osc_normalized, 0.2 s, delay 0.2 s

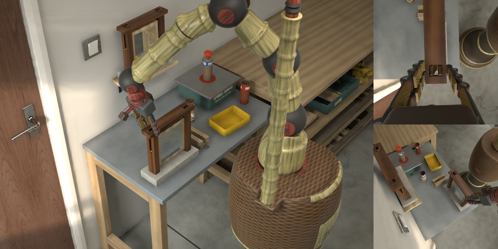R 495 160 264, 3 -32 -95, -100 7 -5, 47. Camera -521 1245 1485, 48 -61 -63, -79 -61 0

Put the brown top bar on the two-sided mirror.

[-0.005, -0.001, -0.004, 0.000, 0.000, 0.000, 0.42]
